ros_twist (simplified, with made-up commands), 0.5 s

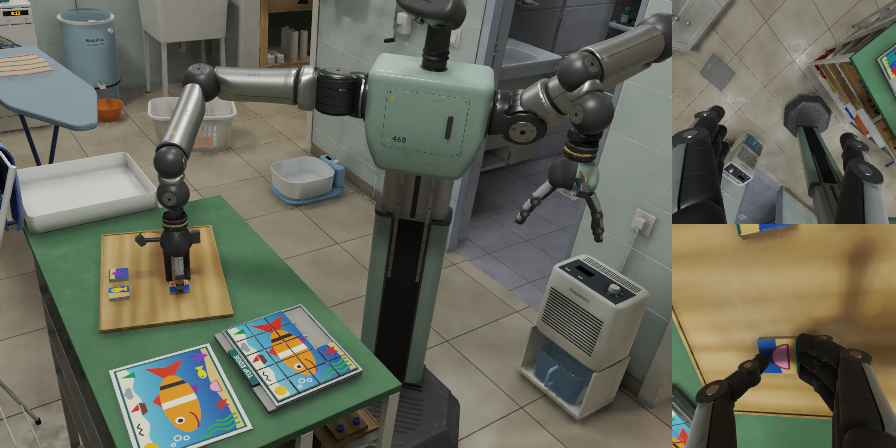R 408 -541 29, 10 5 -99, -88 -46 -11, 32, tips 0 -26 145, 23 24 146, 0 24 147, -23 24 147. L 453 304 382, 0 0 -100, 0 -100 0, 126, tips 0 76 145, 23 -74 147, 0 -74 147, -23 -74 147. Base. Camera 1637 46 1003, -85 -14 -51, -20 98 7

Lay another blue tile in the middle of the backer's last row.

right_twist: {linear: {x: 0.009, y: 0.040, z: 0.064}, angular: {x: -0.01, y: 0.01, z: -0.12}}
right_gripper: {position: 0.018}
right_thumb: {thumb_x: 0.000, thumb_y: 0.000, thumb_z: 0.000}
right_index: {index_x: 0.000, index_y: 0.000, index_z: 0.000}
right_middle: {middle_x: 0.000, middle_y: 0.000, middle_z: 0.000}
right_ring: {ring_x: 0.000, ring_y: 0.000, ring_z: 0.000}
left_twist: {linear: {x: 0.000, y: -0.001, z: 0.000}, angular: {x: 0.00, y: 0.00, z: 0.00}}
left_gripper: {position: 0.126}
left_thumb: {thumb_x: 0.000, thumb_y: 0.000, thumb_z: 0.000}
left_index: {index_x: 0.000, index_y: 0.000, index_z: 0.000}
left_middle: {middle_x: 0.000, middle_y: 0.000, middle_z: 0.000}
left_ring: {ring_x: 0.000, ring_y: 0.000, ring_z: 0.000}
cmd_vel: {linear: {x: 0.000, y: 0.000}, angular: {z: 0.000}}
